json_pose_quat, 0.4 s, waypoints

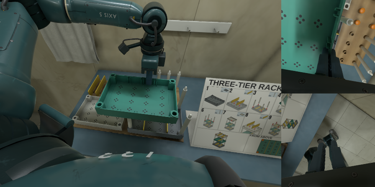R 330 -280 253, 1 0 -100, -43 -90 -1, 14. L 424 179 245, 0 1 -100, 93 36 0, 3. Base. Head 29 47. Camera 99 38 552, 60 33 -73, 48 -88 0
{"right": {"position": [0.330, -0.280, 0.253], "rotation": [0.003, -0.975, 0.223, -0.004], "gripper": 0.014}, "left": {"position": [0.424, 0.179, 0.245], "rotation": [0.003, -0.568, -0.823, -0.004], "gripper": 0.003}, "base": [0.000, 0.000, 0.000], "head": [0.500, 0.819]}

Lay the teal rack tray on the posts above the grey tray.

{"right": {"rotation": [0.004, -0.975, 0.223, -0.004]}, "left": {"position": [0.439, 0.112, 0.232], "rotation": [0.001, -0.568, -0.823, -0.001], "gripper": 0.000}, "head": [0.498, 0.819]}
